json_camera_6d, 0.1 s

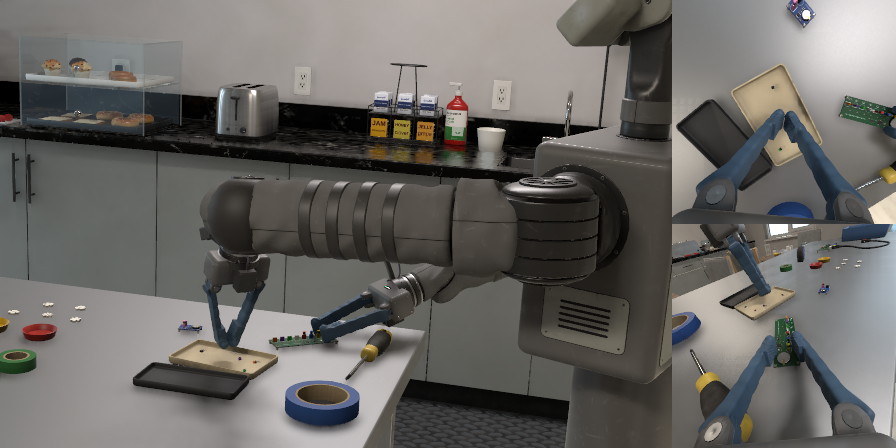R -21 189 1812, -88 36 -32, -42 -23 88, 24. L -183 192 1689, -16 89 43, 87 -7 49, 1. Camera 615, 5 -97 -22
{"right": {"position": [-0.021, 0.189, 1.812], "rotation": [-0.244, -0.906, -0.347, -0.416, -0.225, 0.881], "gripper": 0.024}, "left": {"position": [-0.183, 0.192, 1.689], "rotation": [-0.463, -0.450, 0.764, 0.871, -0.071, 0.486], "gripper": 0.001}}

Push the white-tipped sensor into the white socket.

{"right": {"position": [-0.021, 0.196, 1.814], "rotation": [-0.254, -0.902, -0.349, -0.414, -0.225, 0.882], "gripper": 0.024}, "left": {"position": [-0.149, 0.175, 1.715], "rotation": [0.051, -0.582, 0.812, 0.972, 0.214, 0.093], "gripper": 0.000}}
